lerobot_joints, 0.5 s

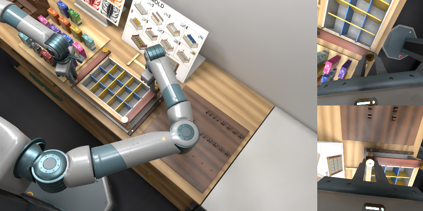R joints 78 48 -80 99 -98 93 156, 623 -302 119, 0 0 -100, -96 27 0, 30. L joints 92 25 -100 119 -93 80 -154, 483 53 120, 0 0 -100, -93 -36 0, 29. Torso joints 762. Camera 45 -619 1379, 36 19 -91, 47 -88 0
{"right_j1.pos": 78.4, "right_j2.pos": 48.0, "right_j3.pos": -79.9, "right_j4.pos": 98.7, "right_j5.pos": -97.8, "right_j6.pos": 92.6, "right_j7.pos": 155.6, "right_grip.pos": 23, "left_j1.pos": 92.2, "left_j2.pos": 24.5, "left_j3.pos": -100.4, "left_j4.pos": 119.3, "left_j5.pos": -93.1, "left_j6.pos": 80.5, "left_j7.pos": -154.2, "left_grip.pos": 22, "t1.pos": 761.6}

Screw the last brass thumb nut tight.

{"right_j1.pos": 80.6, "right_j2.pos": 48.2, "right_j3.pos": -82.7, "right_j4.pos": 98.7, "right_j5.pos": -96.3, "right_j6.pos": 91.0, "right_j7.pos": 91.0, "right_grip.pos": 30, "left_j1.pos": 91.7, "left_j2.pos": 24.9, "left_j3.pos": -99.3, "left_j4.pos": 119.4, "left_j5.pos": -93.0, "left_j6.pos": 81.3, "left_j7.pos": -89.7, "left_grip.pos": 34, "t1.pos": 758.1}
